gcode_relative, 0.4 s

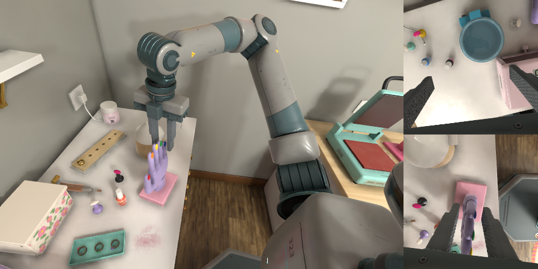R 470 -267 194, 0 0 -100, -99 13 0, 38. L 615 389 269, 0 0 -100, 0 -100 0, 128. Base. Camera 326 99 593, 7 -74 -67, -97 -20 12

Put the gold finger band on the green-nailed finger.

T1 G91 G1 X44.4 Y8.3 Z54.9 A0.2 B-0.2 C24.4 S38.0
